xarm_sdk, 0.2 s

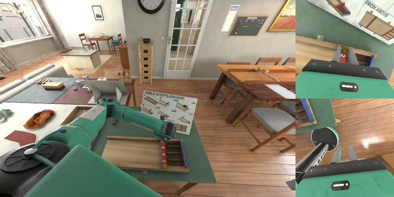R 385 -358 339, 0 1 -100, 40 -92 -1, 24. L 499 95 89, 32 15 -94, 44 -90 1, 25. Base. Head 26 40. Camera 131 35 740, 69 33 -65, 43 -90 0
right.set_servo_cartesian([384.5, -357.8, 339.3, -179.7, -0.3, 23.3])
right.set_gripper_position(184)
left.set_servo_cartesian([498.8, 94.5, 88.8, 179.7, -20.7, 26.5])
left.set_gripper_position(191)
base.move(0.0, 0.0, 0.0)
head.move(25.7, 40.2)

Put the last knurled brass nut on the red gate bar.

right.set_servo_cartesian([384.4, -357.6, 339.4, -179.7, -0.2, 23.3])
left.set_servo_cartesian([499.8, 93.5, 86.4, 179.6, -20.7, 26.5])
left.set_gripper_position(3)
base.move(0.0, -0.1, 0.0)
head.move(25.6, 40.1)
